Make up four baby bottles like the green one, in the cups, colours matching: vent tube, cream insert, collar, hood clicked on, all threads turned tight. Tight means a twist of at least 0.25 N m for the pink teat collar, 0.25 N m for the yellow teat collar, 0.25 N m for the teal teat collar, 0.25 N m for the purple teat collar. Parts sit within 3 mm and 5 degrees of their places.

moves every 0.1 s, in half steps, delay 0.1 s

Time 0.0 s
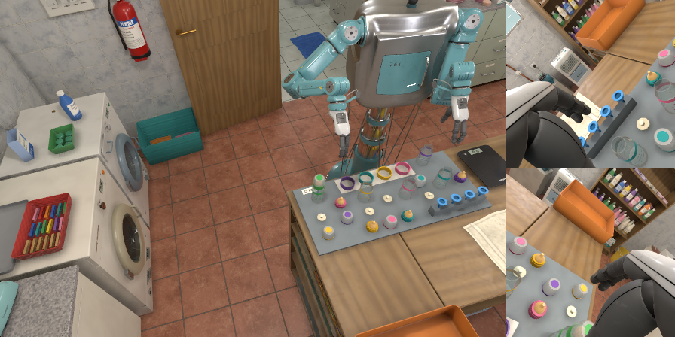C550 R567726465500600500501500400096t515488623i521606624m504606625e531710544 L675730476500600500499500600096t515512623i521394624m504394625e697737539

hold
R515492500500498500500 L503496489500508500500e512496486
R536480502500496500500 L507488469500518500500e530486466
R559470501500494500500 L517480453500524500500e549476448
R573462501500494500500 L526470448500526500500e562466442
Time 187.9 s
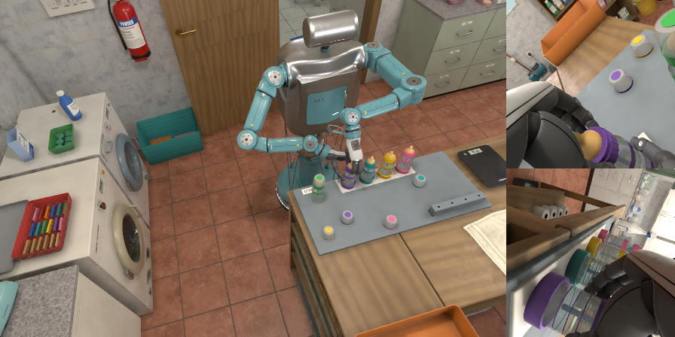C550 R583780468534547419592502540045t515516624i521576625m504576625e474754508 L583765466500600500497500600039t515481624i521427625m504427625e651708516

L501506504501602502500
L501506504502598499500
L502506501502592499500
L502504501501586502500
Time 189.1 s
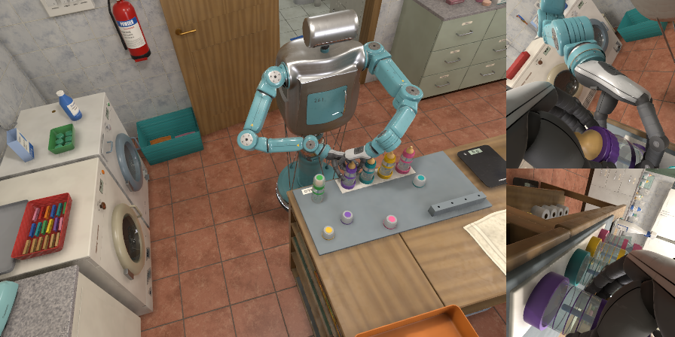C550 R583780468534547419592502540045t515517624i521576626m505576625e475754508 L584765467500600500590501457041t516482624i521426625m504426625e639718513

L500504500500540500500t500502500i500499500m500499500
L500500500499496498500t499502500i500498500m500498500
L502500499499450498500t499504500i500496500m500496500e574506511
L500500500500418500500t499506500i500494500m500493500
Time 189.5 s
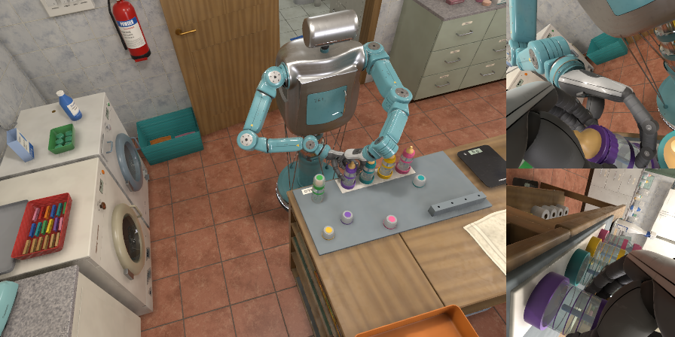C550 R583780468535547419592502540045t515517624i521576626m505576625e474754508 L584766466500600500590500456046t516485624i521423625m504424625e638718513

L501500502500402500500t499504500i500494500
L499498502500396500500i500497500e598488533
L498498501501400502500
L498498501499410502500
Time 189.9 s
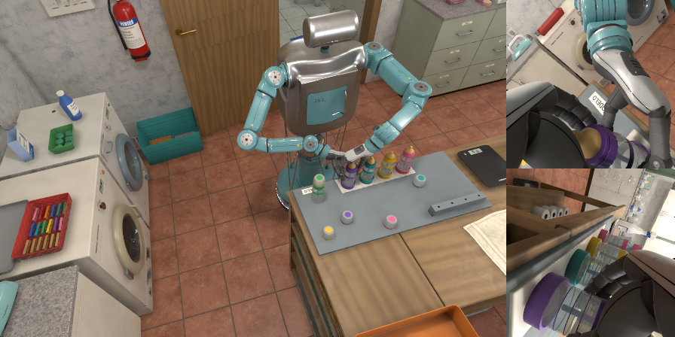C550 R583780468535547419592502540045t514517624i521576626m505576625e474754508 L584766466501600500593499535056t515489624i521418625m504418625e658716520

Rt502521496i499486497m500492498 L498500501501416502500t500499500
L496500501501418502500e512500507
L498500499501418502500e499536502
L499500498499410502500
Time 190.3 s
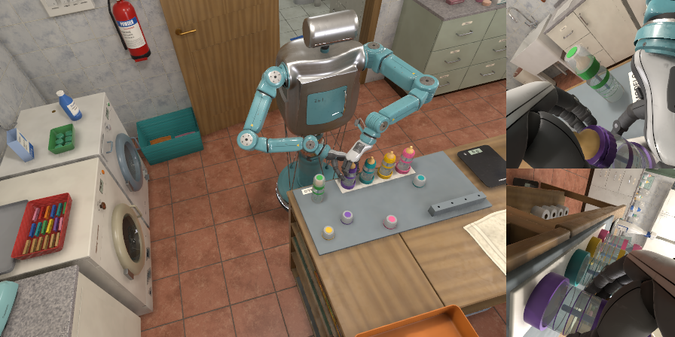C550 R583780468534547419592502540045t515516624i521576626m505576625e474754508 L583766467500600501563499578055t515488624i521418625m504418625e662716522

L499500498498398501500
L499500496500390500500
L499500496500386500500
L501500496499386498500t500495500i500505500m500505500
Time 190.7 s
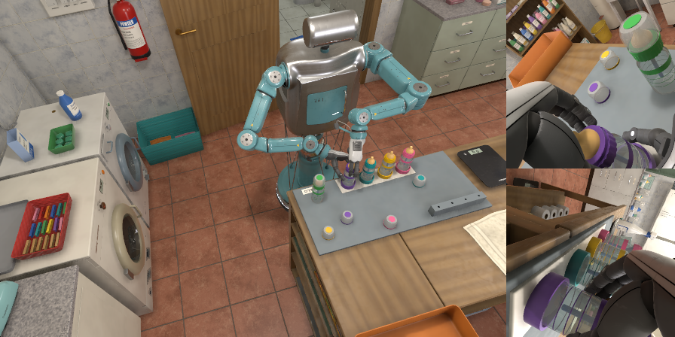C550 R583780468534547419592502540045t515516624i521576626m505576625e474754508 L583766466499600500490500599055t515488624i521418625m504418625e650719517

L499500498499386498500e398498474
L500500500499412498500t500495500i500505500m500505500e417482481
L501498502499456498500t500496500i500505500m500505500
Lt500496500i500505500m500505500
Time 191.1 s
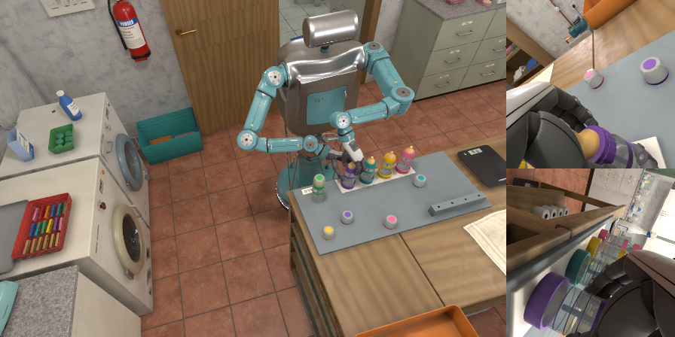C550 R583780468535547419592502540045t515516624i521576626m505576625e474754508 L583765466500600499434500575043t515483624i521425625m504425626e635717513

Lt500501500i500499500m500505500
Lt500496500i500502500m500501500
L498502499502526499500t501488498i500507499m500503499
L499502498502568499500t501479496i500513498m500505498
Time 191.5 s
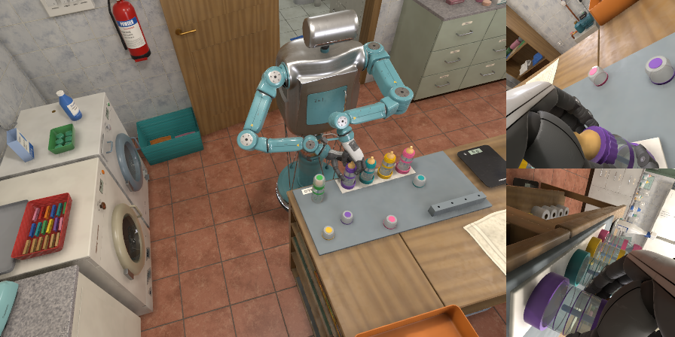C550 R583780468535547419592502540045t515516624i520576626m505576625e474754508 L583766466500600500440500580041t516482624i521426625m504426626e636717513

L502502501500600500500t501479495i500513497m501507497e589488519
L501502504500612500500t501479495i499514497m501509498
L501500502500612500500t500479495i499514497e586492531
L501500502501612502500
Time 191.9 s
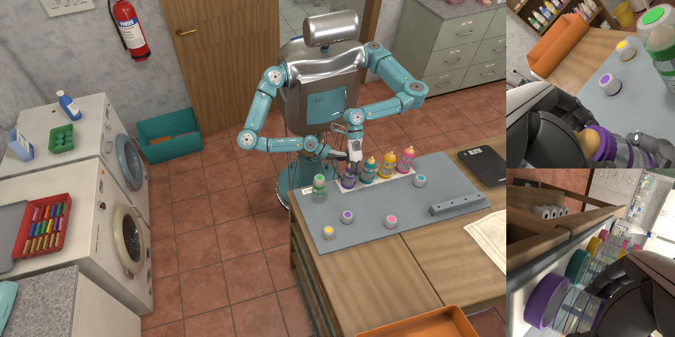C550 R583780468534547419592502540045t515516624i520576626m505576625e474754508 L583766466501600500523500597039t516481624i521427625m504427626e655715518

L501502502501606502500e553484524
L502502499501596502500
L502500499501586502500
L502500499501582502500
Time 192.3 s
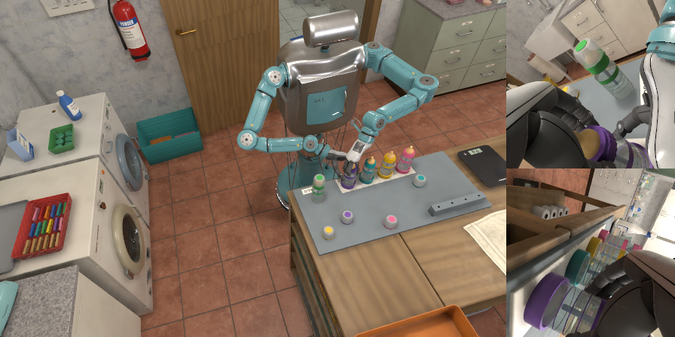C550 R583780468534547419592502540045t515516624i520576626m505576625e474754508 L583766467500600500575500566039t516481624i522427625m504427626e662713522

L502500499500584500500
L500500500500586500500
L500502500500594500500
L502502499500602500500t500484497i499511498m500506498
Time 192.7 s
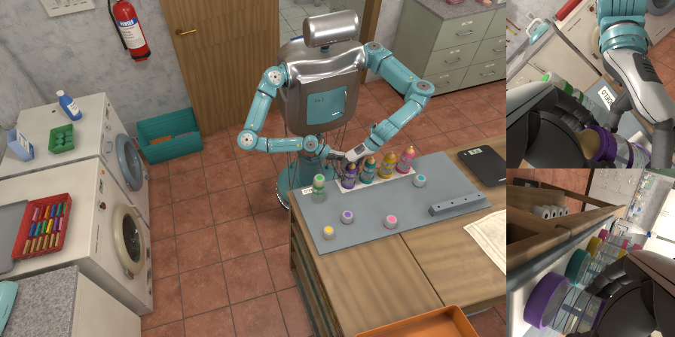C550 R583780468534547419592502540045t515516624i520576626m505576625e475754508 L584766467500600501600500508039t516481624i522427625m504427626e655719518

L500500500500602500500t500495499i500504499m500502499
L500502500499598498500t500501500i500499500m500499500
L500500500498572499500t500501500i500499500
L500500500498534499500t499501500i500498500m500498500e452482491
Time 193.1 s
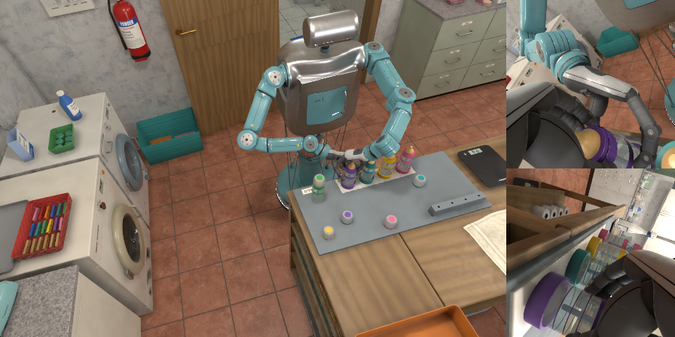C550 R583780468534547419592502540045t515516624i520576626m505576625e474754508 L583766467499600501583501445043t517483624i522425625m504425626e633718512

L502500499499484498500t499502500i500498500m500497500
L502500499499438498500t499505500i500494500m500493500
L502500499499412498500t499506500i500494500
L500500500500400500500t499504500e608498533
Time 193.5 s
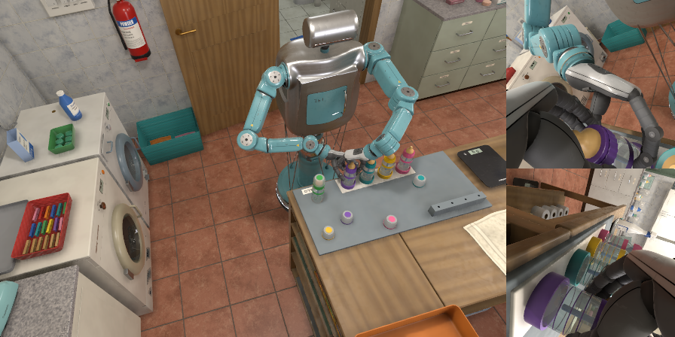C550 R583780468534547419592502540045t515516624i520576626m505576625e474754508 L584766466501600500597499476052t516487624i522420625m504419626e646719515

L498500501500398500500
L498500501498404501500
L498500501499412502500
L498498501499416502500
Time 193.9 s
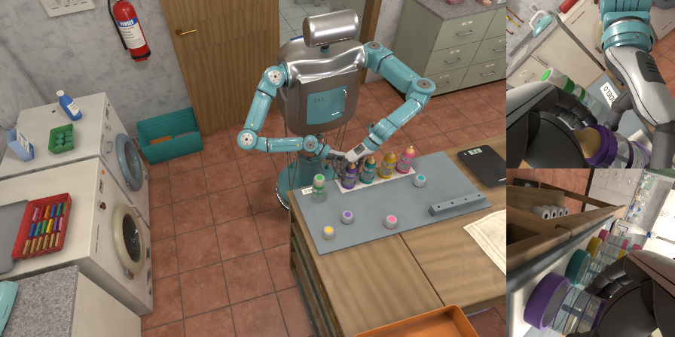C550 R583780468535547419592502540045t515516624i520576626m505576625e474754508 L584766467501600500586499552055t515489624i522418625m504418626e661714521

L498500501501418502500e512506507
L498500501501416502500e498528501
L499500498501408502500
L499498496498400501500
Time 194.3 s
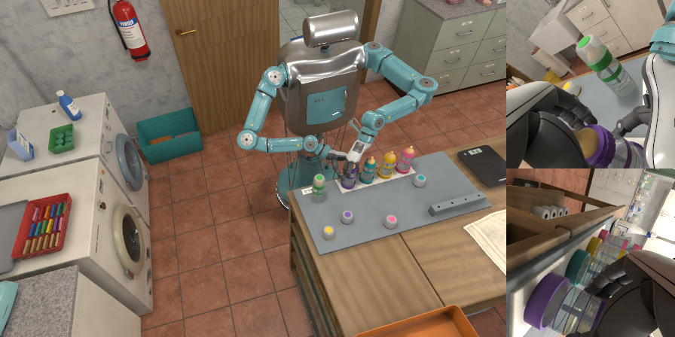C550 R583780468534547419592502540045t515516624i520576626m505576625e474754508 L583766467500600501545500589055t515489624i522418625m504418626e660716521

L499500496500394500500
L499500496500388500500t500498500i499501500m501501500e419502468
L499500498499386498500t500494500i499505500m501505500
L499500498499388498500t500494500e399504476
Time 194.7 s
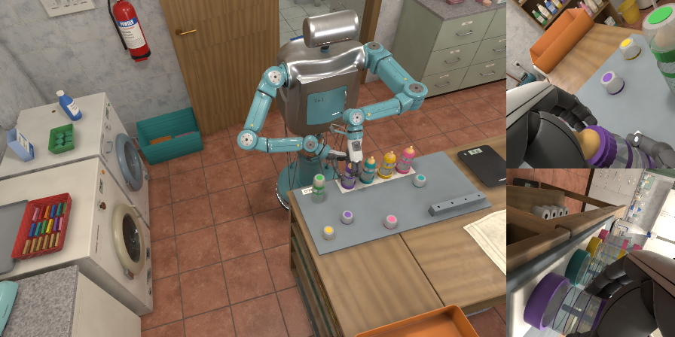C550 R583780468534547419592502540045t515516624i520576626m505576625e474754508 L583766466499600500467500594052t515487624i521420625m504420626e645717515

L500500500499416498500t500495500i500505500m500505500
L501500502499460498500t500496500i500505500m500505500e460494493
Lt500496500i500505500m500505500
L502500499t500501500i501500500m500506500
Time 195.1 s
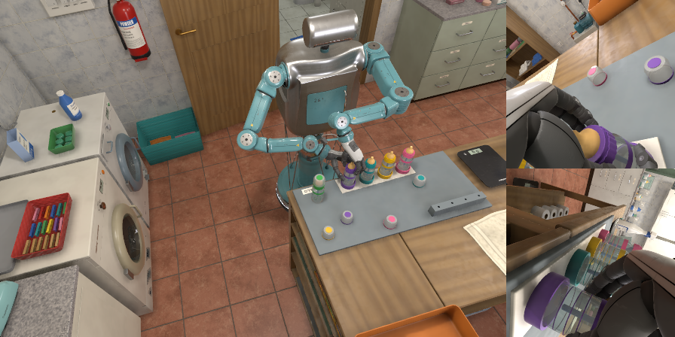C550 R583780468534547419592502540045t515516624i520576626m505576625e474754508 L583766466500600499434501575043t515483625i521425625m504425626e635717513

Lt500495499i500503499m500502499
L500500500502530499500t501486498i500508499m500503499
L500502500502574499500t502478496i499512498m500505498
L501500502500602500500i499512498m500506498e592488521
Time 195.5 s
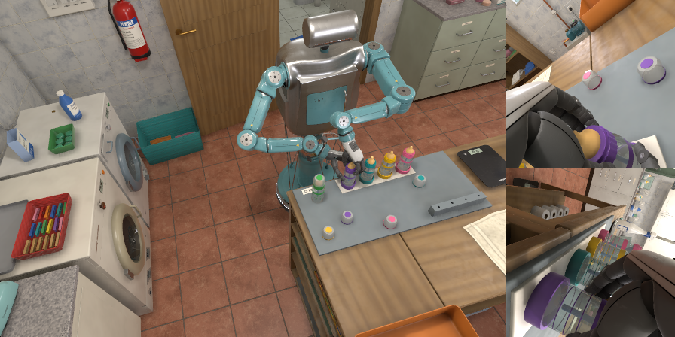C550 R583780468535547419592502540045t515516624i520576626m505576625e474754508 L583766466500600500455500589040t516481624i521426625m504426626e641716514

L501500502500610500500t501478495i500514497m500508498
L501502502501612502500i500515497
L501502502501614502500e572494531
L501502502501606502500t500479495e551480522
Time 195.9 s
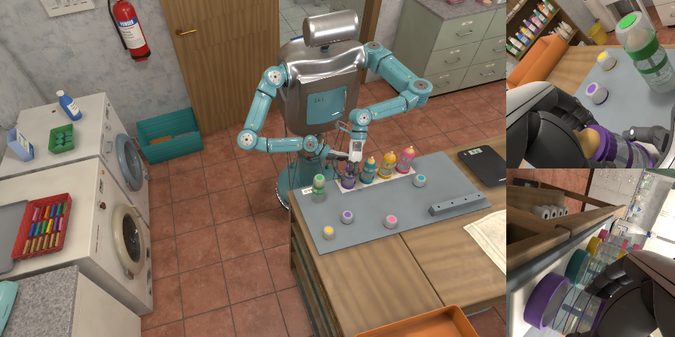C550 R583780468534547419592502540045t515516624i520576626m505576625e474754508 L583766467500600500544500590039t516481624i521426625m504427625e659714520

L500502500501594502500
L500500500501586502500
L502500499500584500500
L502500499500584500500
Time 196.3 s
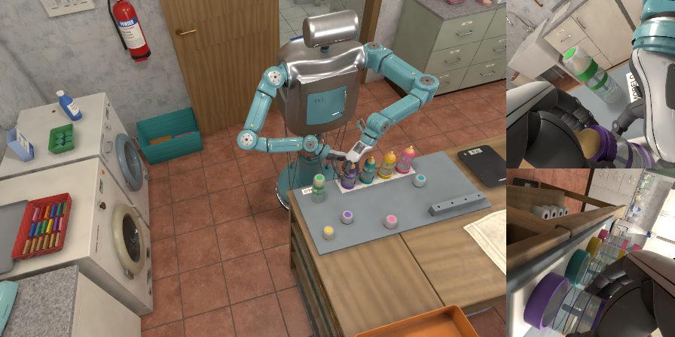C550 R583780468534547419592502540045t515516624i520576626m505576625e474754508 L583766467500600500585500553039t516481624i521426625m504427625e662714521

L500500500500588500500e457540483
L500500500500598500500
L500502500500606500500t500486497i499509498m500505498
L500500500498604501500t500497500i500502500m500501500
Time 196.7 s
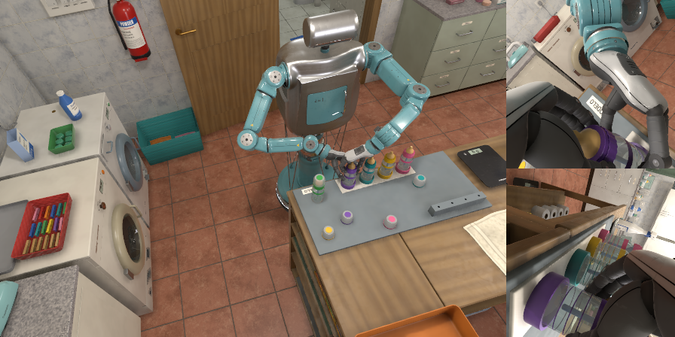C550 R583780468534547419592502540045t515516624i520576626m505576625e474754508 L584766467500600501597501476040t515481624i521426625m504427625e648720516

L500502500498596501500t500501500i500499500m500499500
L500500500499564498500t500501500i500498500m500498500
L500500500499524498500t500501500i500498500m500498500
L503500497499474496500t500501500i500497500m500497500e539496505
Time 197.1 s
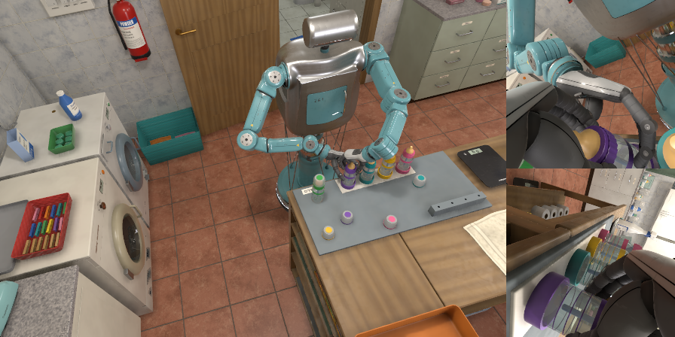C550 R583780468534547419592502540045t515516624i520576626m505576625e474754508 L583766467499600501583501444044t516484625i521424625m504425625e631718512

L501500498499432498500t499506500i500494500m500493500
L502500499499408498500
L501500502498398501500t499504500e610502532
L498500501498398501500t500501500
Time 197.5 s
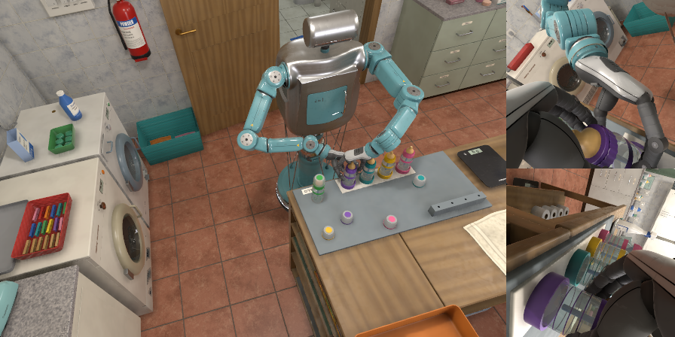C550 R583780468535547419592502540045t515516624i520576626m505576625e474754508 L584766467501600500600499508055t515489625i521418625m504418625e652719517

L498500501499406502500
L498500501499416502500
L498498501501418502500
L498500501501416502500e508510506
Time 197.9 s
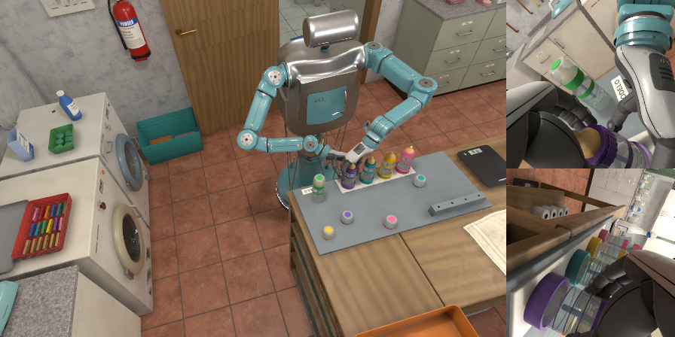C550 R583780468535547419592502540045t515516624i520576626m505576625e474754508 L583766467500600500576499565056t515489625i521418625m504418625e662714521

L498500501501414502500e494542502
L499500498500404500500
L501498496500392500500
L499498496498388499500
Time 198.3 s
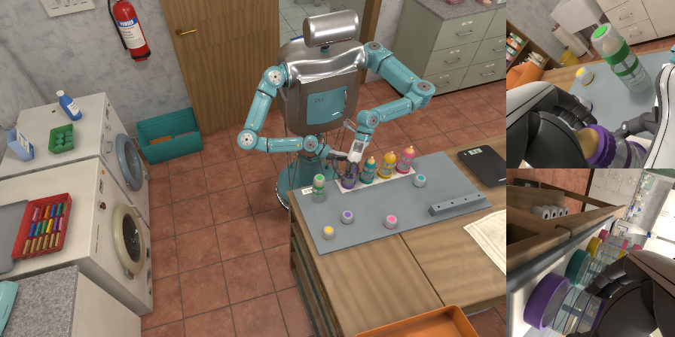C550 R583780468534547419592502540045t515516624i520576626m505576625e474754508 L583766467499600501523499597056t515489625i521418625m504418625e657720520

L499500496498388499500t500497500i500502500m500503500e415496467
L499500498499386498500t500495500i500505500m500505500
L499498498499392498500t500495500m500505500e401484475
L501500502499428498500t500496500i500505500m500505500
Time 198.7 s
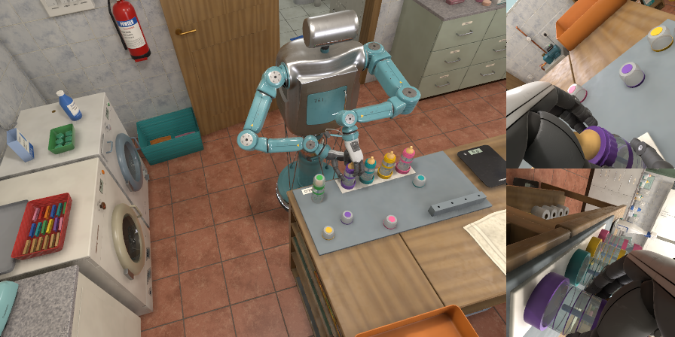C550 R583780468534547419592502540045t515516624i520576626m505576625e474754508 L583766466499600499439500579047t515484625i521423625m504423626e638719513

L502498501499472498500t500496500i500505500m500505500e475484495
Lt500496500i500505500m500505500
L499500498t500501500i500501500m500506500
Lt500497499i500502499m500501499
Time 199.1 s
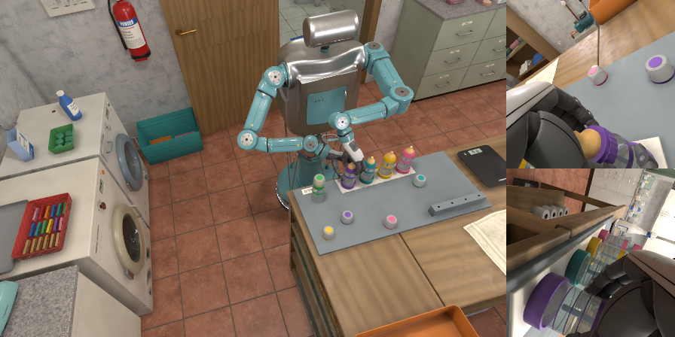C550 R583780468534547419592502540045t515516624i520576626m505576625e474754508 L583766466500600499434500576042t515483625i521426626m504427626e635717513

L498500501500506500500t500488498i500507499m501503499
L500502500500542500500t501479496i500512498m501505498
L500502500500584500500t501478495i499513497m501507498
L501500502502606501500t501478495i499514497m500508498
